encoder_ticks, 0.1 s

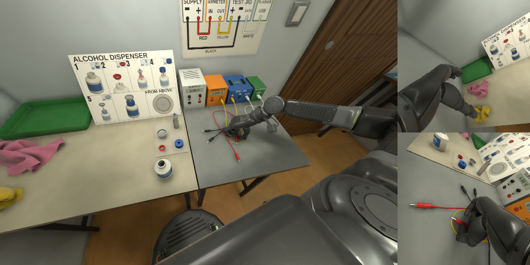R joints 87 88 -104 110 115 -44 -48, 364 -352 1, -8 6 -99, 58 81 0, 14, tips 17 27 106, 17 68 108, 6 44 74, -10 40 66, -21 39 60. L joints 122 52 -55 76 77 -115 20, 460 383 480, 0 0 -100, -100 0 0, 96, tips 15 12 123, 21 -106 124, 4 -106 125, -13 -107 122, -28 -104 102. Torso joints 250. Base. Head -24 48. Camera 101 -32 512, 55 -27 -79, -40 -92 3
3036,3050,869,3297,3359,1543,1503,14,17,27,106,17,68,108,6,44,74,-10,40,66,-21,39,60,3435,2644,1422,2918,2925,742,2271,96,15,12,123,21,-106,124,4,-106,125,-13,-107,122,-28,-104,102,250,0,0,2048,1778,2594

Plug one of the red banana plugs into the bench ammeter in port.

3036,3049,870,3296,3360,1543,1502,14,17,27,106,17,68,108,6,44,74,-10,40,66,-21,39,60,3435,2644,1422,2918,2925,742,2271,96,15,12,123,21,-106,124,4,-106,125,-13,-107,122,-28,-104,102,250,0,0,2048,1779,2594
